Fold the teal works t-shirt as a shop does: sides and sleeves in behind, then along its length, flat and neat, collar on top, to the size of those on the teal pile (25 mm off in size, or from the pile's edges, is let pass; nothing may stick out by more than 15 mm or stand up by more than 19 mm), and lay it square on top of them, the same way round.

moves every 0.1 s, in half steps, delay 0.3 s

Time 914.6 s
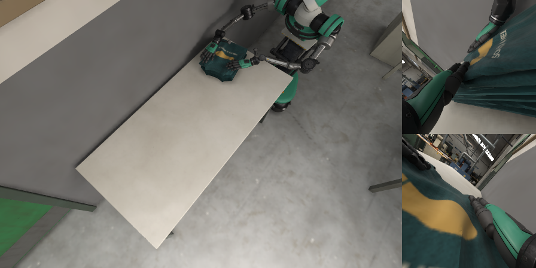C566 R522854566477590464451457424028t556604574i527643597m504651605r483645598l460623586e601819663 L574853542455589495589545510030t556396575i526357597m504346602r482355597l460377585e698817519

R502514501 L502514501
R500514500m500503495 L500514500
R500514500500500500500m500504495 L500514500
R500514500m500504494 L500516500500500500500r500501501
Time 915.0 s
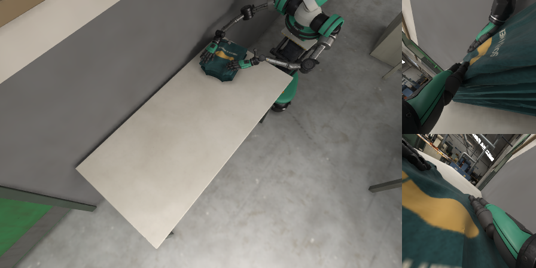C566 R522855566477590464451457424028t556604574i527643597m504651605r483645598l460623586e602820663 L574855542455589494589545510030t556396575i526357596m504346602r482355597l460377585e699818520

R500516500m500503495 L500516500m500501501
R500516500m500503494 L500518500i501500501r500502502
R500516500m501503494r499500500 L500518500r500502503
R500518500m501502494 L500520500r500503504
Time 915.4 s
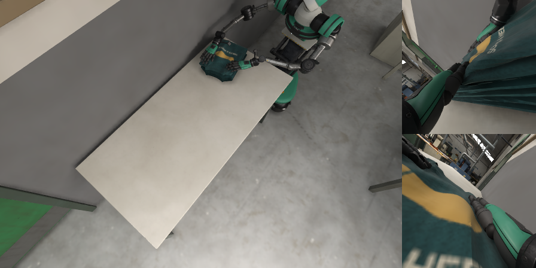C566 R522857566476590463451457425030t556604574i527643597m504654601r483645597l460623586e602821662 L574856542454589495588546510029t555396574i526357596m504346601r482354596l460377585e699819520

R500520500m501503494 L500522500t500501501m500502502
R499522502m500502495r500499502 L500524500i500501502r500504505
R499524502t501499501m500499500 L500526500
R499526502i500498502m500495507 L500526500t502502502r500505506
